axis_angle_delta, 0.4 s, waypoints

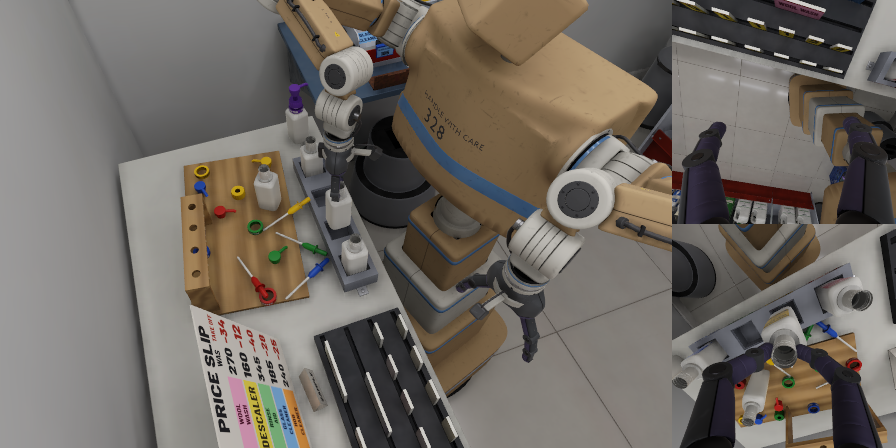R 285 -139 1042, -1 -1 -100, 70 71 -2, 19, tips 0 -18 145, 0 18 146. L 284 295 1136, 0 0 -100, 0 -100 0, 126, tips 0 75 146, 0 -74 147. Base. Camera 680 399 1876, -33 -46 -83, -81 58 0

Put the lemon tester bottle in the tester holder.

right position: 0.1 0.5 -0.5; rotation: 0.52 -0.40 -0.75 1.3; gripper: 0.4; thumb: 0.0 1.3 -0.5; index: 0.0 -2.0 -0.8
left position: -0.1 -0.1 0.0
base: 0.0 0.0 0.0
